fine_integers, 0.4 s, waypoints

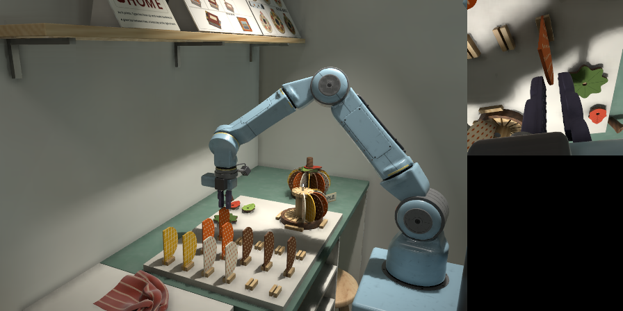R 589 88 124, 0 -1 -100, 100 0 0, 13. Base. Camera 47 1084 581, 45 -86 -26, -89 -46 0
58890,8778,12404,22238,22169,-108,1300,0,0,0

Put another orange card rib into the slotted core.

59166,8689,10736,22240,22174,-115,0,-3,13,0
